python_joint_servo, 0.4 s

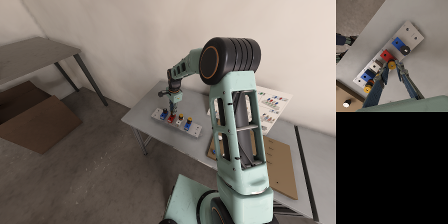R joints -32 43 8 87 -7 50 79, 474 340 98, 0 0 -100, 59 80 0, 24. Torso joints 437. Base. Head 24 50. Camera -9 166 694, 59 26 -77, 40 -92 0
arm.servo_j([-0.552, 0.754, 0.148, 1.523, -0.128, 0.875, 1.377])
arm.gripper.move(0.024)
torso.move(0.437)
base.move(0.000, 0.000, 0.000)
head.move(0.413, 0.874)

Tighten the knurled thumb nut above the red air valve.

arm.servo_j([-0.683, 0.751, -0.044, 1.521, 0.037, 0.873, 2.021])
arm.gripper.move(0.013)
